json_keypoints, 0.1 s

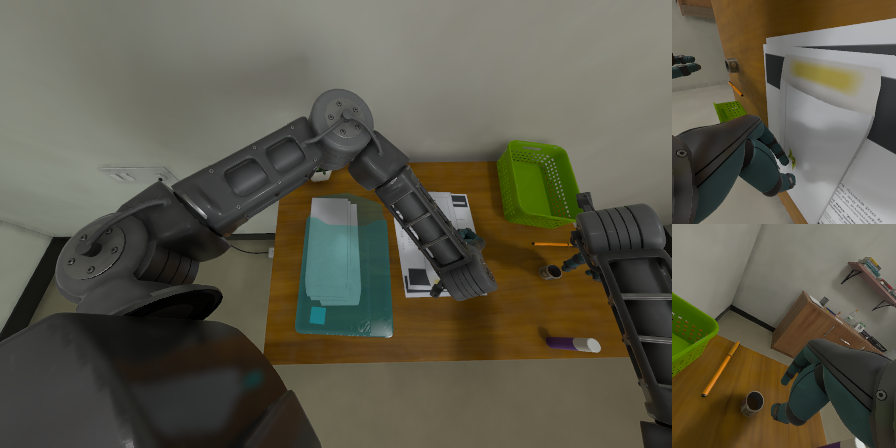R 711 -173 99, 6 -8 -100, 65 -76 9, 18, tips 14 24 124, 15 70 126, 6 44 74, -10 40 66. L 582 67 28, 34 78 -52, -76 56 34, 5, tips 15 -32 124, 16 -62 125, 6 -43 74, -10 -40 66. Base. Camera 195 49 598, 24 34 -91, 81 -58 0
{"right": {"points": [704.6, -163.5, 218.3, 699.0, -158.4, 97.1, 723.4, -186.9, 100.6], "thumb": [14.5, 24.3, 124.4], "index": [15.3, 70.1, 125.7], "middle": [6.4, 43.9, 74.1], "ring": [-10.2, 40.5, 65.8]}, "left": {"points": [541.1, -26.8, 90.3, 572.9, 74.3, 32.6, 592.1, 60.1, 23.9], "thumb": [15.2, -32.1, 124.2], "index": [15.9, -61.7, 125.4], "middle": [6.4, -43.4, 74.4], "ring": [-10.1, -40.0, 65.8]}, "base": [0.0, 0.0, 0.000]}

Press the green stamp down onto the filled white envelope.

{"right": {"points": [704.5, -163.5, 218.2, 698.9, -158.3, 97.0, 723.4, -186.9, 100.5], "thumb": [14.7, 23.6, 124.2], "index": [15.9, 69.7, 125.9], "middle": [6.3, 43.9, 73.9], "ring": [-10.2, 40.5, 65.9]}, "left": {"points": [536.6, -19.7, 87.6, 568.2, 81.4, 30.0, 587.6, 67.2, 21.2], "thumb": [15.2, -32.2, 124.2], "index": [15.8, -61.5, 125.4], "middle": [6.3, -43.2, 74.1], "ring": [-10.1, -39.8, 65.0]}, "base": [-0.1, -0.1, 0.000]}
